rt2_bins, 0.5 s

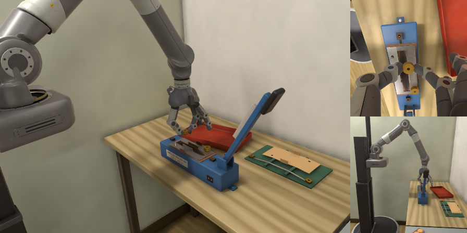R 569 -74 133, 0 0 -100, 97 -23 0, 19, tips 0 -23 175, 30 94 176, 0 19 177, -30 95 177. Base. Camera -112 -789 593, 61 69 -38, 72 -68 -8

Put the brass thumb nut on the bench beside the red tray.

0 152 120 128 128 128 56 249 128 128 128 128 128 128 128 128 128 128 128 128 128 128 128
